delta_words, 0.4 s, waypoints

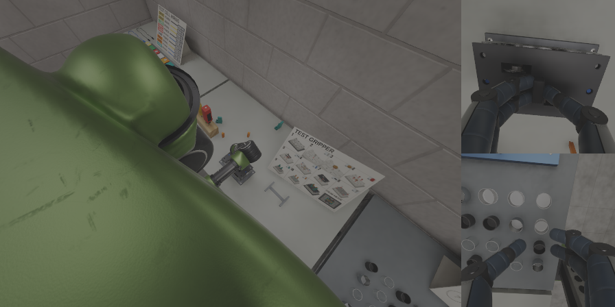R 619 710 -433, 0 100 0, -63 0 -78, 30, tips 0 -24 146, 12 23 146, -12 23 146. L 37 803 335, 1 100 -2, -67 2 75, 8, tips 0 13 145, 12 -12 146, -12 -12 146. Base. Camera 889, 0 90 43, 100 0 0

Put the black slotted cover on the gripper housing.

R open 1t500500500i500501500m500501500 L down 11 close 8t500479490i500518492m500517493 B500500500
